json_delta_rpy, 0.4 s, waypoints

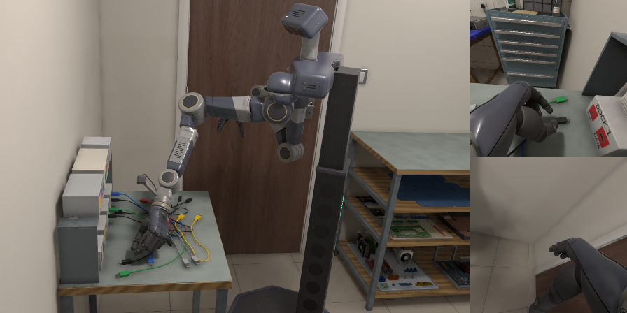R 390 -279 134, 0 0 -100, 100 0 0, 96, tips 15 -12 123, 21 106 124, 4 106 125, -13 107 122, -28 104 102. L 374 661 44, 45 46 -76, 72 -69 1, 5, tips 15 -33 124, 16 -61 125, 6 -43 73, -10 -40 65, -21 -39 59. Base. Camera -224 1760 834, 26 -90 -36, -95 -30 8

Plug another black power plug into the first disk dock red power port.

{"right": {"position": {"x": 0.1, "y": 0.4, "z": 0.0}, "rotation": {"roll": 0.1, "pitch": 0.0, "yaw": 0.0}}, "left": {"position": {"x": -3.5, "y": -4.5, "z": 3.7}, "grip": 0.11, "thumb": {"thumb_x": -0.1, "thumb_y": 3.6, "thumb_z": 0.9}, "index": {"index_x": -1.3, "index_y": -3.1, "index_z": 0.6}, "middle": {"middle_x": 0.0, "middle_y": -1.0, "middle_z": 1.0}, "ring": {"ring_x": -0.1, "ring_y": 0.0, "ring_z": 1.2}, "little": {"little_x": 0.0, "little_y": 0.3, "little_z": 0.5}}, "base": {"forward": 0.3, "left": 0.1, "turn_left": -0.1}}
